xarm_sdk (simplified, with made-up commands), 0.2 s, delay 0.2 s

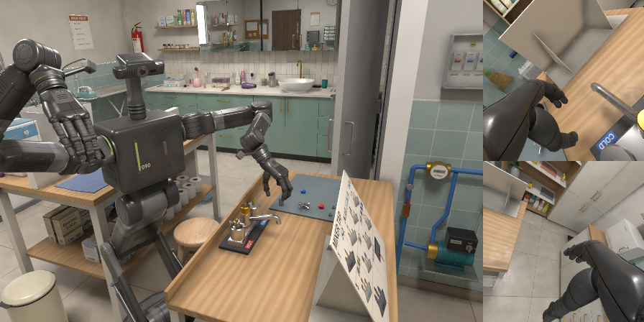R 368 -342 464, 0 0 -100, 100 0 0, 96, tips 15 -12 123, 21 106 124, 4 106 125, -13 107 122, -28 104 102. L 448 257 131, 6 -1 -100, -99 -10 -6, 52, tips 15 -13 124, 23 -80 125, 6 -81 126, -10 -40 66, -22 -39 59. Base. Camera 1116 -592 703, -65 66 -37, 72 69 -4
right.set_servo_cartesian([368.1, -342.3, 464.4, -179.9, -0.1, 90.0])
right.set_gripper_position(850)
right.move_thumb(15.0, -12.0, 123.1)
right.move_index(21.1, 105.6, 124.2)
right.move_middle(4.0, 106.3, 125.3)
right.move_ring(-12.5, 106.7, 121.6)
right.move_little(-28.1, 104.4, 102.2)
left.set_servo_cartesian([447.7, 256.9, 130.6, -176.4, -1.0, -84.1])
left.set_gripper_position(465)
left.move_thumb(15.1, -12.9, 124.3)
left.move_index(23.2, -80.3, 125.3)
left.move_middle(5.9, -80.5, 125.5)
left.move_ring(-9.8, -40.2, 65.9)
left.move_little(-21.6, -39.4, 59.5)
base.move(0.0, 0.0, 0.0)

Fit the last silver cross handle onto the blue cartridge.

right.set_servo_cartesian([367.8, -341.6, 464.8, -179.9, 0.0, 90.0])
left.set_servo_cartesian([455.0, 359.7, 107.3, -176.8, -0.3, -71.7])
left.set_gripper_position(460)
left.move_thumb(15.0, -13.2, 124.3)
left.move_index(23.2, -80.3, 125.2)
left.move_middle(6.0, -81.2, 125.2)
left.move_ring(-9.9, -40.2, 65.7)
left.move_little(-21.5, -39.5, 59.2)
